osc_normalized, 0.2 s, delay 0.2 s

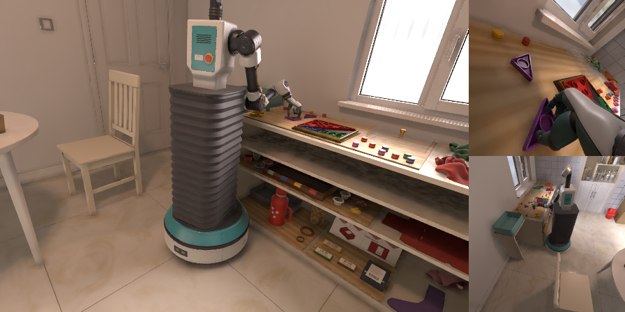R 507 -337 830, 0 -2 -100, 32 -95 2, 25, tips 14 19 124, 16 75 126, 6 43 74, -9 40 66, -21 39 59. Base. Camera -1129 -728 1215, 82 41 -40, 47 -88 7

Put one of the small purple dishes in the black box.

[0.000, 0.000, 0.000, 0.000, 0.000, 0.000, 0.47, 0.000, 0.000, 0.000, 0.000, 0.000, 0.000, 0.000, 0.000, 0.000, 0.000, 0.000, 0.000, 0.000, 0.000, 0.000, 0.000, 0.000, 0.000]
